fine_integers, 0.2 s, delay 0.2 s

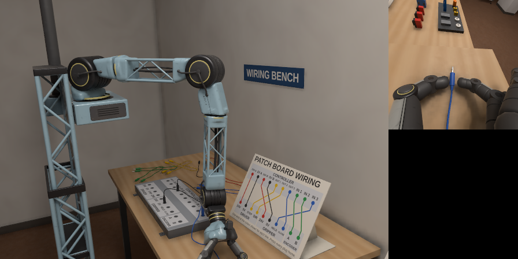R 335 -600 15, -21 -71 -68, -98 15 15, 16, tips 0 -21 158, 30 125 157, 0 18 160, -30 123 159. Base. Camera -149 -1488 765, 39 89 -24, 91 -41 -5
33487,-60012,1541,16092,-17470,5361,1576,0,-2062,15803,3034,12459,15683,0,1844,15965,-3034,12268,15886,0,0,0

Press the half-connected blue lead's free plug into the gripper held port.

33468,-60019,1021,16100,-17470,5362,1554,0,-2071,15727,3034,12417,15741,0,1793,15952,-3034,12474,15692,-2,0,2
